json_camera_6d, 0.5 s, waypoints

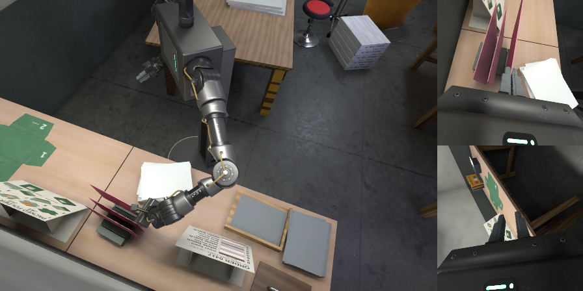R -490 -415 1587, -83 53 19, 39 29 88, 22. L -354 282 1115, -68 6 73, 44 -77 47, 1. Base. Camera 1386, 8 -52 -85
{"right": {"position": [-0.490, -0.415, 1.587], "rotation": [-0.413, -0.794, 0.446, 0.385, 0.291, 0.876], "gripper": 0.022}, "left": {"position": [-0.354, 0.282, 1.115], "rotation": [-0.590, -0.637, -0.496, 0.436, -0.769, 0.469], "gripper": 0.001}, "base": [0.000, 0.000, 0.000]}

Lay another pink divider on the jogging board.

{"right": {"position": [-0.490, -0.415, 1.587], "rotation": [-0.413, -0.794, 0.446, 0.386, 0.291, 0.876], "gripper": 0.022}, "left": {"position": [-0.399, 0.200, 1.121], "rotation": [-0.454, -0.565, -0.689, 0.352, -0.824, 0.444], "gripper": 0.000}, "base": [0.000, 0.000, 0.000]}
